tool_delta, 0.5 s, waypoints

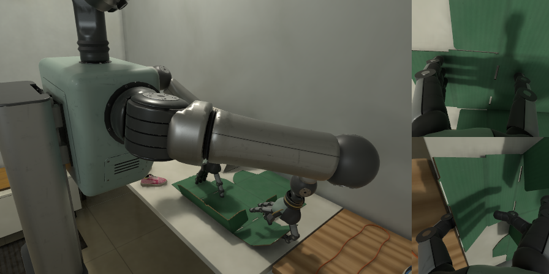R 257 657 762, -19 96 23, -61 -30 74, 45, tips 0 -33 129, 23 102 129, 0 30 131, -23 102 129. L 38 685 1079, -1 100 1, 63 1 -77, 126, tips 0 75 145, 23 -74 147, 0 -74 147, -23 -74 147. Base. Camera 702, 1 38 93, 100 -2 0

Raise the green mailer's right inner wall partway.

R502574457509500500499t500500501i500500500m500500500r500500500 L498499511502499500491t500495502i500503500m500503501r500503500
